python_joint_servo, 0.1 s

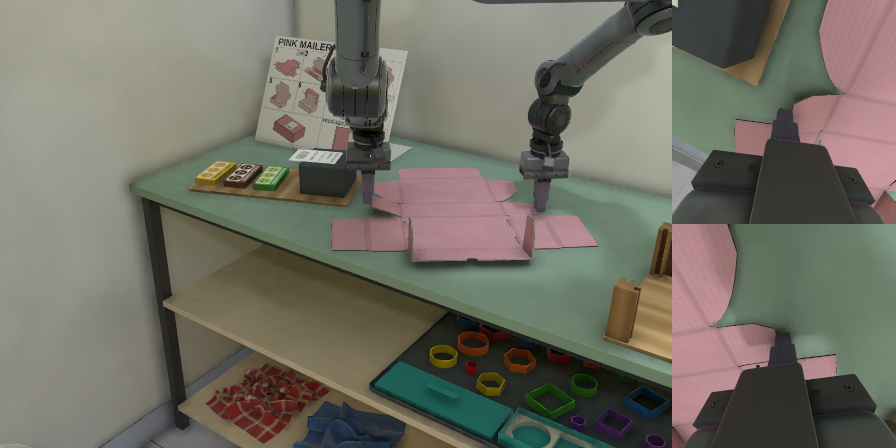R joints 51 11 -97 36 -50 -11 115, 490 -178 12, 0 -1 -100, -2 -100 1, 0. L joints 16 0 -7 58 -5 -73 11, 496 209 39, 0 2 -100, -1 -100 -2, 0. Torso joints 657. Base. Camera -955 296 686, 90 -1 -44, -2 -100 -2
right.servo_j([0.885, 0.188, -1.698, 0.623, -0.879, -0.198, 2.001])
right.gripper.move(0.000)
left.servo_j([0.275, 0.008, -0.121, 1.006, -0.087, -1.277, 0.183])
left.gripper.move(0.000)
torso.move(0.657)
base.move(0.000, 0.000, 0.000)

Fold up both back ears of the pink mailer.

right.servo_j([0.882, 0.183, -1.697, 0.617, -0.873, -0.190, 1.998])
left.servo_j([0.259, -0.008, -0.128, 1.064, -0.087, -1.320, 0.192])
